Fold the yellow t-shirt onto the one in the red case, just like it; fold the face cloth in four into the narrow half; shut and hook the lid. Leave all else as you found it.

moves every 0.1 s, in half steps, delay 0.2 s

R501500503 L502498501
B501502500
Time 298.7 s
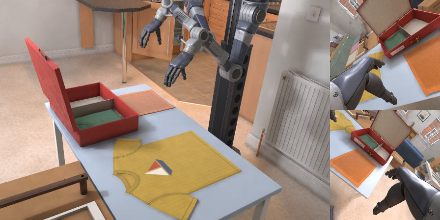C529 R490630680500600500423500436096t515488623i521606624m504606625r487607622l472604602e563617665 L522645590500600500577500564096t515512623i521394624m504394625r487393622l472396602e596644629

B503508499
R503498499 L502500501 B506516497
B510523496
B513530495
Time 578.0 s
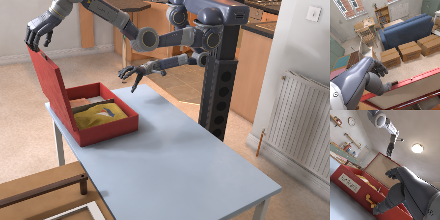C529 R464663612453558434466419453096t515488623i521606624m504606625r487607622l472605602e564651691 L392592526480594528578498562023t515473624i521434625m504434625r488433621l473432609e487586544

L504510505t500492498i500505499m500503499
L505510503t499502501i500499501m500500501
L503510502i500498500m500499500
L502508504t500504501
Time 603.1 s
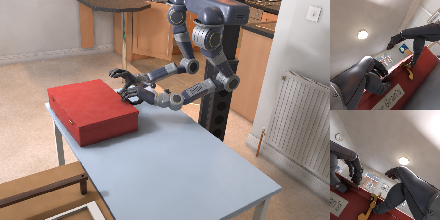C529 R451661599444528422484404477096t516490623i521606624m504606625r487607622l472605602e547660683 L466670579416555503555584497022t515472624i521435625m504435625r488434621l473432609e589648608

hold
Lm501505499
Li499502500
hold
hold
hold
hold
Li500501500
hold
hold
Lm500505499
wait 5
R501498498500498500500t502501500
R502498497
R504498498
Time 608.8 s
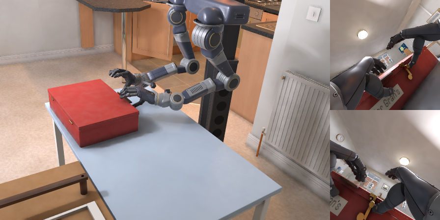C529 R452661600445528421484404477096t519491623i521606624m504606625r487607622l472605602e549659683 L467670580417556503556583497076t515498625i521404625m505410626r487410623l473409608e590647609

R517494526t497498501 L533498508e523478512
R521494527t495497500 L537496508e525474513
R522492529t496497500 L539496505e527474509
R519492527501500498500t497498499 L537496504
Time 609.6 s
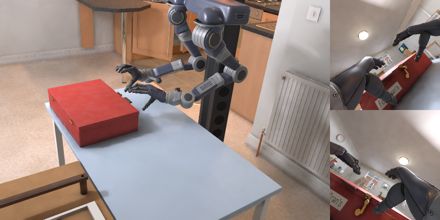C529 R459658611446532422482405474096t515488623i521606624m504606625r487607622l472605602e560654684 L480668582417555503555583497096t515512623i521394624m504394625r487393622l472395602e600637613

R508482526511498493500e513490522 L529478499
R505478526510498494500 L527474497
R505476526510498494500 L527470497
R505476526510498492500 L526468495
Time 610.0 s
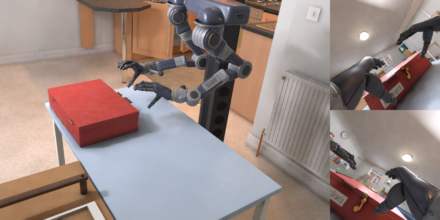C529 R461654617449541424477409466096t515488623i521606624m504606625r487607622l472605602e563652688 L487663581417556503555583497096t515512623i521394624m504394625r487393622l472395602e604631615

R504474525510498492500 L527466493
R501472526509498493500 L527464493
R501470526510498494500 L526462492
R501476522509498493500 L518468492
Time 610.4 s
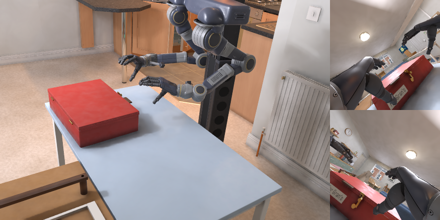C529 R462649623453549427473413459096t515488623i521606624m504606625r487607622l472605602e565651690 L493656580417556503556583497096t515512623i521394624m504394625r487393622l472395602e608624617

R500488512 L509484496
hold
L501500498
hold
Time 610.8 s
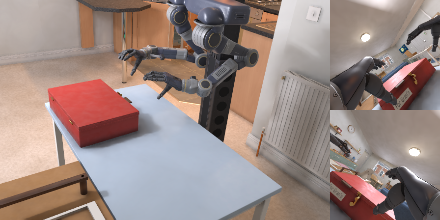C529 R462645627456554429470416455096t515488623i521606624m504606625r487607622l472605602e564651691 L496651579417556503556583497096t515512623i521394624m504394625r487393622l472395602e609620618

L500500500
hold
R499500497 L500502500
R498500496
hold
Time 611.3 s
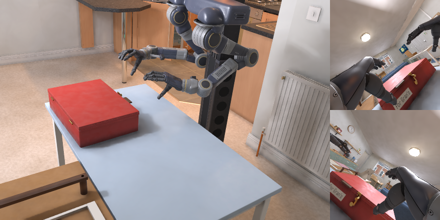C529 R462645627456554428470416455096t515488623i521606624m504606625r487607622l472605602e564651691 L496651579417556503555583497096t515512623i521394624m504394625r487393622l472395602e609620618

hold
hold
hold
hold
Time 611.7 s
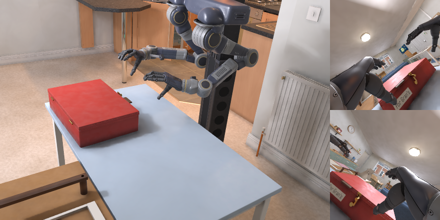C529 R462645626456554428470416455096t515488623i521606624m504606625r487607622l472605602e564651691 L496651579417555503555583497096t515512623i521394624m504394625r487393622l472395602e609620618

hold
hold
hold
hold
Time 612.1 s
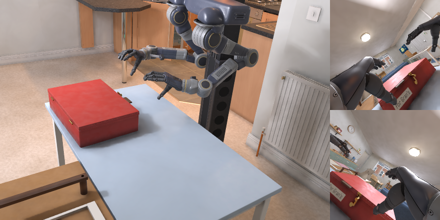C529 R462645626456554428470416455096t515488623i521606624m504606625r487607622l472605602e564651691 L496651579417555503555583497096t515512623i521394624m504394625r487393622l472395602e609620618

hold
hold
hold
hold
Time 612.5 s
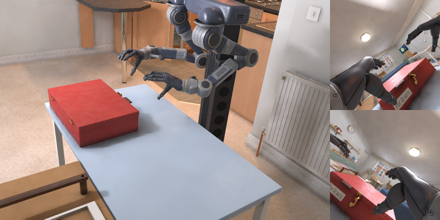C529 R462645627456554428470416455096t515488623i521606624m504606625r487607622l472605602e564651691 L496651579417555503555583497096t515512623i521394624m504394625r487393622l472395602e609620618

done
